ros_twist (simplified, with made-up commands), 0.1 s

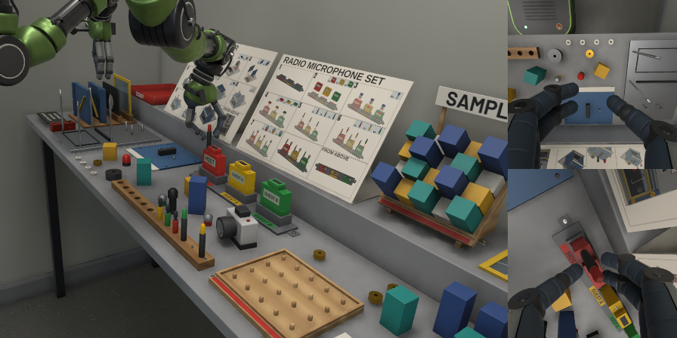R 539 166 137, 24 -9 -97, 90 -36 26, 20, tips 0 -20 145, 12 18 147, -12 17 147. L 327 402 272, 0 0 -100, 10 99 0, 32, tips 0 25 145, 12 -24 147, -12 -24 147. Base. Camera -110 -848 501, 59 73 -36, 79 -60 8

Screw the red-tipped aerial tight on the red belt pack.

right_twist: {linear: {x: 0.013, y: 0.000, z: 0.001}, angular: {x: 0.00, y: -0.02, z: 2.12}}
right_gripper: {position: 0.020}
right_thumb: {thumb_x: 0.000, thumb_y: 0.000, thumb_z: 0.000}
right_index: {index_x: 0.000, index_y: 0.000, index_z: 0.000}
right_middle: {middle_x: 0.000, middle_y: 0.010, middle_z: 0.004}
left_twist: {linear: {x: 0.000, y: 0.000, z: 0.000}, angular: {x: 0.00, y: 0.00, z: 0.00}}
left_gripper: {position: 0.032}
left_thumb: {thumb_x: 0.000, thumb_y: 0.000, thumb_z: 0.000}
left_index: {index_x: 0.000, index_y: 0.000, index_z: 0.000}
left_middle: {middle_x: 0.000, middle_y: 0.000, middle_z: 0.000}
cmd_vel: {linear: {x: 0.000, y: 0.000}, angular: {z: 0.00}}
